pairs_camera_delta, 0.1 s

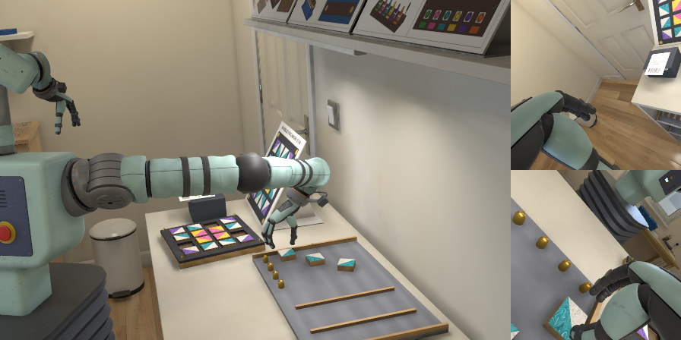R 71 193 1622, 6 95 29, -97 13 -22, 42, tips 13 12 105, 18 66 105, 4 67 105. L -518 -120 1685, 7 95 29, -24 30 -92, 81, tips 13 10 103, 18 -89 104, 3 -90 105. Base. Camera 717, -8 -95 -29

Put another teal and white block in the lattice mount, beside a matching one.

R: position x=+10 y=+3 z=+0 rotation rx=-0.2 ry=+0.3 rz=-1.0 grip=+1 thumb thumb_x=+0 thumb_y=+0 thumb_z=+0 index index_x=+0 index_y=+1 index_z=+0 middle middle_x=+0 middle_y=+0 middle_z=+0 | L: position x=-1 y=+0 z=+0 | base forward=+0 left=+0 turn_left=+0.0
